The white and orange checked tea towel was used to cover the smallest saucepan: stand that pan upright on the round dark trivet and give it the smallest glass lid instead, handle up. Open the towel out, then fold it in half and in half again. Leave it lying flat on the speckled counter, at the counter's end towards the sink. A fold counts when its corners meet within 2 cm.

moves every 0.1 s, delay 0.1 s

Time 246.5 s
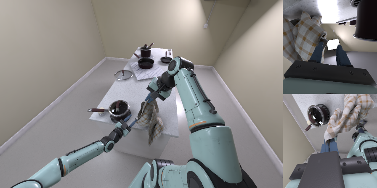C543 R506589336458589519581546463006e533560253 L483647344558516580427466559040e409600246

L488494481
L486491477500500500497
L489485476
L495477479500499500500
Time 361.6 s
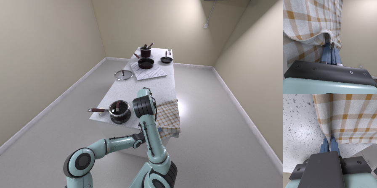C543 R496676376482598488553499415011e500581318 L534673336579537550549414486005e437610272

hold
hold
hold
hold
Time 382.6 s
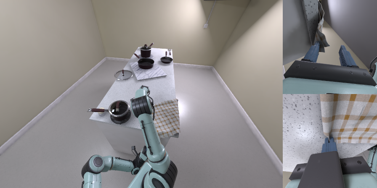C543 R493676381482598488553499415003e498585321 L520677316559444558487422439059e433656275

hold
hold
L500502502500500500491
L501504504500500500480
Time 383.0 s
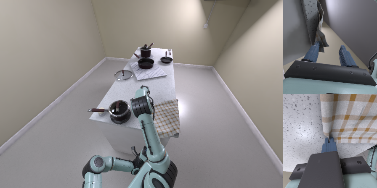C543 R493676381482598488553499415003e498585321 L519678315559443557486423437055e434657274

L501505505
L501505505500500500491
L501505505
L501506505500500500490
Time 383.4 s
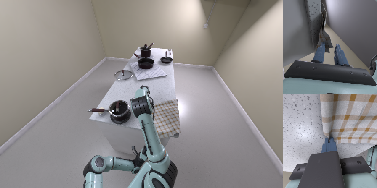C543 R493676381482598488553499415003e498585321 L520679317559443557486423437031e435659275

L501506504
L501506504500500500490
L501505504
L501505504500500500495
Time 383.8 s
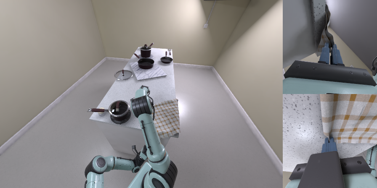C543 R493676381482598488553499415003e498585321 L520681319559443557486423437011e436660275

L501504504500499500495
L501504503
hold
hold
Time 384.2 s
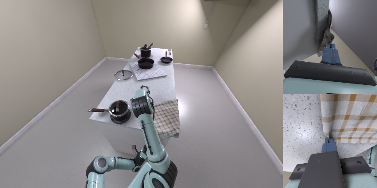C543 R493676381482598488553499415003e498585321 L520683320558443557487424437003e437661275

hold
L500497501495501501500
L500494501490501502500
R499500501 L499490501484501504500
R499500502 L499488501480500505500
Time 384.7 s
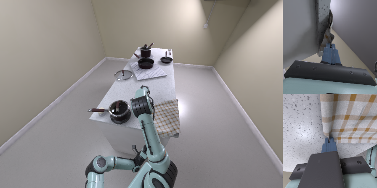C543 R493676381482598488553499415003e498585321 L520682320559447561487419442003e434657275

L499486501477501505500
R499500503 L499486502476501505500
R498500506 L498487505478500505500
R496500511 L496490510479499505500
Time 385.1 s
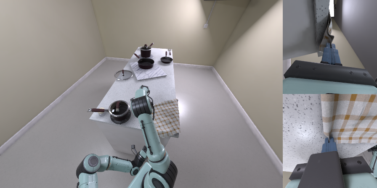C543 R493676382482598488553499415003e498586322 L520677321563469571492406466003e427643274

R495500516 L495492515482498504500
R494500520 L494494518484497503500
R494500519 L494498518487497502500
R495500516 L495501515490497501500
